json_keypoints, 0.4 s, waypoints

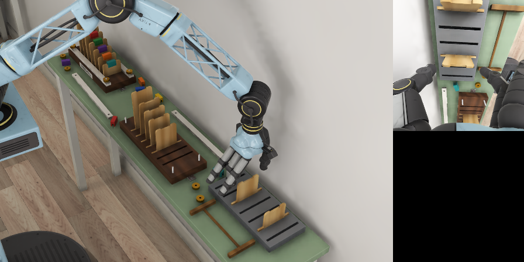R 693 -475 135, 0 0 -100, -100 -6 0, 97, tips 0 -61 176, 30 124 158, 0 59 178, -30 124 157. Base. Camera -60 -1420 1284, 40 66 -63, 86 -51 0
{"arm": {"points": [692.9, -475.6, 254.7, 751.6, -471.6, 135.0, 635.2, -479.0, 134.4], "thumb": [0.0, -61.1, 175.9], "index": [30.3, 123.6, 158.0], "middle": [0.0, 58.8, 178.1], "ring": [-30.3, 124.4, 157.3]}, "base": [0.0, 0.0, 0.000]}

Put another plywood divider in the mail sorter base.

{"arm": {"points": [693.0, -475.1, 242.5, 751.9, -471.3, 122.8, 635.5, -478.6, 122.2], "thumb": [0.0, -60.0, 175.9], "index": [30.3, 124.7, 157.3], "middle": [0.0, 58.0, 178.1], "ring": [-30.3, 123.9, 157.5]}}
